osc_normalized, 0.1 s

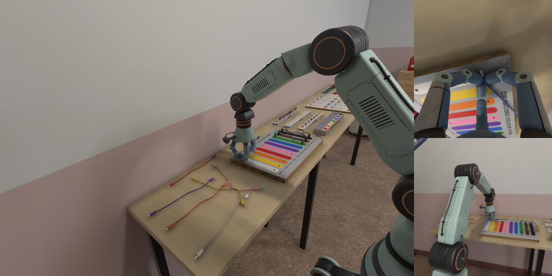R 507 -56 23, -1 0 -100, 70 -71 0, 6, tips 0 -10 131, 11 8 132, -9 1 130. Base. Camera 53 584 495, 66 -62 -42, -72 -69 -9

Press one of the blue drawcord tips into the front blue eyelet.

[0.001, 0.003, -0.004, 0.000, 0.000, 0.000, 1.00, 0.000, 0.000, 0.000, 0.000, 0.000, 0.000, 0.007, 0.004, -0.001, 0.000, 0.000, 0.000]
